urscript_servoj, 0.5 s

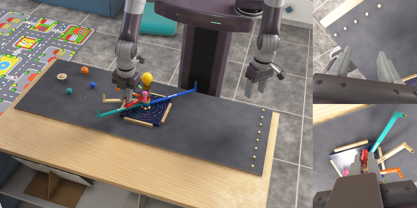R joints -2 60 8 77 0 35 8, 541 -171 130, 0 0 -100, -10 -100 0, 15. L joints 17 19 42 99 0 20 -148, 379 290 179, 0 0 -100, 76 -66 0, 54. Torso joints 744. Base. Camera 1635 268 1156, -72 -21 -67, -32 95 5
servoj([-0.0350, 1.0455, 0.1380, 1.3430, -0.0002, 0.6184, 0.1342]) # right
rq_move(215) # right
servoj([0.3036, 0.3339, 0.7260, 1.7285, -0.0043, 0.3481, -2.5851]) # left
rq_move(108) # left
set_torso([0.744])
set_base([0.000, 0.000, 0.0000])

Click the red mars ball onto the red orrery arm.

servoj([-0.0347, 1.0385, 0.1427, 1.3519, -0.0022, 0.6117, 0.1355]) # right
rq_move(182) # right
servoj([0.3042, 0.3301, 0.7255, 1.7313, -0.0038, 0.3491, -2.5862]) # left
set_base([0.000, 0.000, 0.0003])
